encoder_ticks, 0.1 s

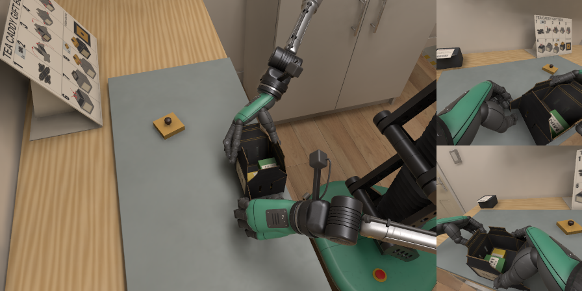R joints 46 46 -70 100 36 -25 82, 512 -31 77, 3 71 -71, 100 -3 1, 92, tips 16 -6 124, 21 105 125, 5 98 126, -12 98 123, -28 105 102. L joints 36 39 -48 88 65 -36 33, 547 83 62, -6 -63 -77, -100 9 0, 20, tips 15 -30 124, 21 -66 125, 4 -64 125, -12 -64 121, -28 -67 109. Torso joints 313. Base. Camera 712 455 742, -14 -62 -77, -97 25 -2
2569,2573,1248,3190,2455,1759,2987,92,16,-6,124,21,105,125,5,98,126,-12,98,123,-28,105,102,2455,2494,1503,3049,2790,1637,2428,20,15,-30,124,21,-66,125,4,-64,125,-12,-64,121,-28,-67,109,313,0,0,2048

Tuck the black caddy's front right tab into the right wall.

2570,2570,1245,3184,2460,1758,2985,77,16,6,126,20,96,127,4,96,126,-12,97,123,-29,106,102,2447,2505,1504,3063,2799,1632,2427,10,16,-38,122,21,-63,124,4,-63,124,-12,-60,121,-28,-62,109,313,0,0,2048
